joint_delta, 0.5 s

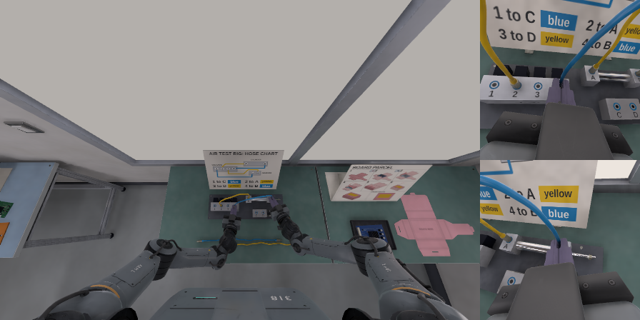R joints 16 33 -106 65 50 -16 65, 342 -188 77, 77 27 -57, 33 -95 -1, 5. L joints 14 8 -116 54 62 -40 64, 294 33 80, 81 -11 -57, -13 -99 0, 5. Torso joints 720. Base. Head 0 69. Camera 217 0 1047, 36 0 -93, 0 -100 0

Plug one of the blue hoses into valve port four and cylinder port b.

R514517503538475477488495 L524518493549487471490495 T499 B500500500 E500500
